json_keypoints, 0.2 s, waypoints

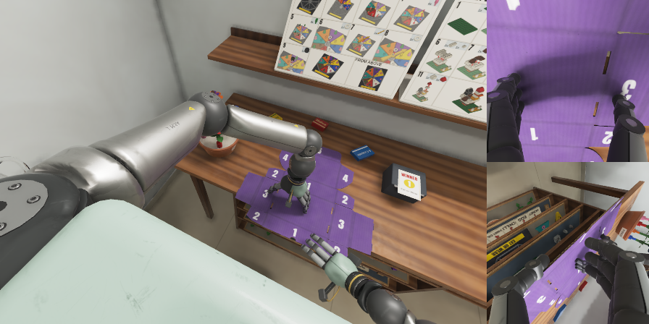R 359 -113 800, 46 62 -63, 2 71 71, 52, tips 0 -37 145, 23 33 146, 0 33 146, -23 33 146. L 506 23 777, 0 -1 -100, 0 100 -1, 126, tips 0 77 144, 23 -75 146, 0 -75 146, -23 -75 146. Base. Camera 118 30 1501, 53 26 -81, 44 -90 0
{"right": {"points": [303.7, -187.4, 876.1, 358.6, -138.2, 774.8, 359.8, -87.3, 825.8], "thumb": [0.0, -36.9, 144.8], "index": [23.0, 32.9, 146.5], "middle": [0.0, 32.9, 146.5], "ring": [-23.0, 32.9, 146.5]}, "left": {"points": [506.6, 24.1, 896.7, 506.1, 96.5, 776.3, 506.8, -49.6, 777.1], "thumb": [0.0, 76.9, 144.3], "index": [23.0, -74.6, 146.2], "middle": [0.0, -75.4, 145.9], "ring": [-23.0, -74.9, 146.4]}, "base": [0.0, 0.0, 0.000]}

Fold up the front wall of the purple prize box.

{"right": {"points": [335.7, -189.3, 909.2, 382.8, -135.8, 806.6, 383.1, -86.4, 856.4], "thumb": [0.0, -34.9, 144.7], "index": [23.0, 33.2, 146.5], "middle": [0.0, 33.2, 146.5], "ring": [-23.0, 33.2, 146.5]}, "left": {"points": [503.7, 24.5, 888.9, 503.5, 97.9, 769.2, 502.1, -48.2, 768.7], "thumb": [0.0, 75.2, 145.4], "index": [23.0, -73.4, 147.1], "middle": [0.0, -75.5, 145.9], "ring": [-23.0, -74.6, 146.6]}, "base": [0.0, 0.1, 0.000]}
